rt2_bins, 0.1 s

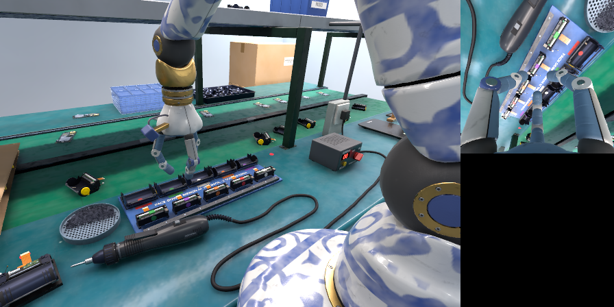R 476 58 124, 0 -1 -100, 100 -5 0, 38, tips 0 -27 147, 23 13 147, -23 14 146. Base. Camera 41 283 399, 69 -57 -44, -63 -78 3

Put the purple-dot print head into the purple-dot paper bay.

0 130 129 116 128 128 128 187 128 128 128 128 128 128 128 128 128 128 128 128
